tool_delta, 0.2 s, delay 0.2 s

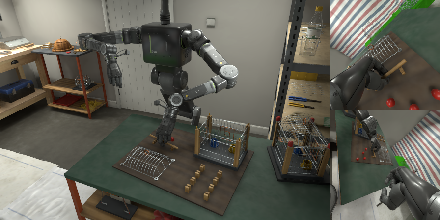R -282 533 1296, 0 100 0, 35 0 -94, 4, tips 17 33 106, 18 61 108, 6 43 74, -10 40 66, -22 39 59. L -39 729 1021, 0 100 -1, 53 0 85, 0, tips 16 -41 123, 23 -52 125, 6 -55 124, -10 -40 65, -21 -39 58. Base. Camera 757, -2 47 88, 100 4 0

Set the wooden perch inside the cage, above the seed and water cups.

R500500500500500500499t500500500i500499500m500500500l500500500 L500500496t500493498i499504498m500504499r500500496l501500497 B500500500
